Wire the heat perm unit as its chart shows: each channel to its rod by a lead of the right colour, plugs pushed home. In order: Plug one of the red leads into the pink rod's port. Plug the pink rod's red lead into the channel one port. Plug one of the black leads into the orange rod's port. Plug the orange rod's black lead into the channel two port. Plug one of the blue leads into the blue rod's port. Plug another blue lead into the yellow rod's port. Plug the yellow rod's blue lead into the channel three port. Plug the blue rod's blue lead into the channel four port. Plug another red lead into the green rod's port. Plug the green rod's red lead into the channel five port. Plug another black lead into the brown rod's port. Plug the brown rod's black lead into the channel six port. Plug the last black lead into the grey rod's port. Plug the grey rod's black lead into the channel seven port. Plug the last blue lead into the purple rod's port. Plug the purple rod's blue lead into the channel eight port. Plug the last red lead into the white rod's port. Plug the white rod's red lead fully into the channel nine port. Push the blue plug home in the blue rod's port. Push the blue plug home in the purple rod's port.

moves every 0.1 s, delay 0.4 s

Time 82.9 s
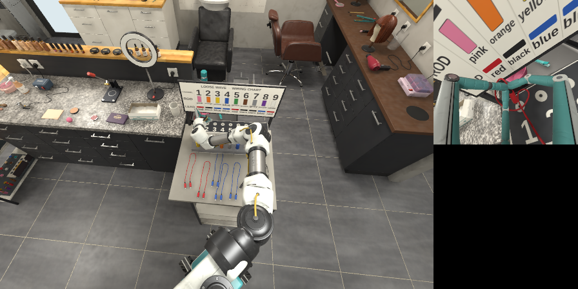C558 R470746470496541591536586463000t500500667i507506667m493504666e542669368 E458557

R494506500
R496507499
R500506494
R502503489
R503500484
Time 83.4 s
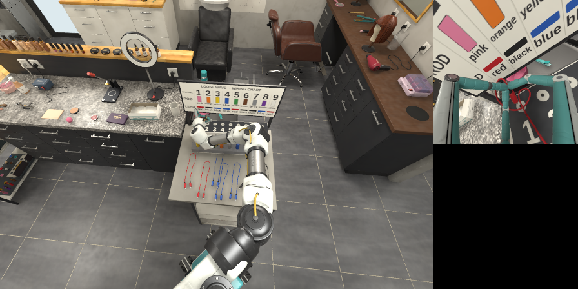C558 R468747471496541591536586463000t500500667i507506667m493504666e540670368 E458557

R504498481
R503498484
R503498489
R501497497
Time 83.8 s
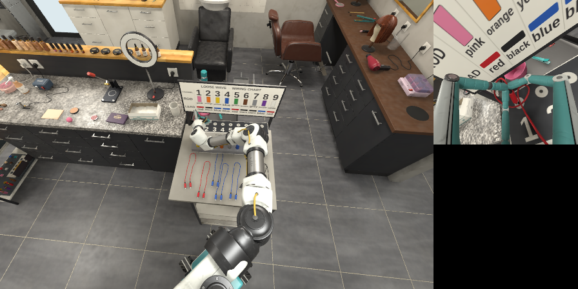C558 R468749469496541591536586463000t500500667i507506667m493504666e540671368 E458557

R500496505
R499495510
R498495511
R498495508
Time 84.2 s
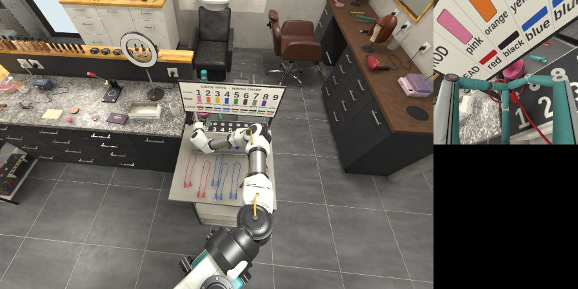C558 R469749465496541591536586463000t500500667i507506667m493504666e542671368 E458557

R499496504
hold
hold
hold
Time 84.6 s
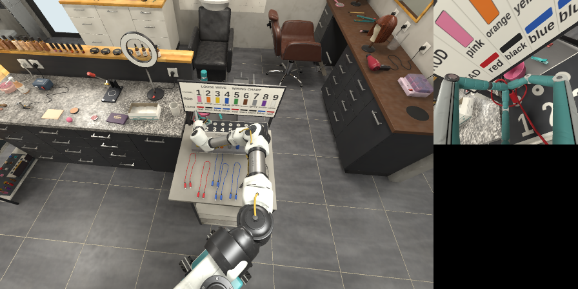C558 R469748468496541591536586463000t500500667i507506667m493504666e542671368 E458557

hold
hold
R500498498
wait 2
R501500498
R501503499
R501505499
R499504500
R499503501
